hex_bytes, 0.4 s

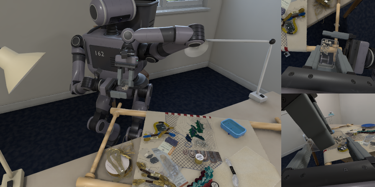R -62 451 712, 96 0 -27, -27 1 -96, 94. L -73 415 714, -10 94 -32, -96 -1 27, 41. Camera 628, 0 55 83, 100 0 0

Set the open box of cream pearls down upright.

8047FB54680080080000084F49876A8138057BC9FF
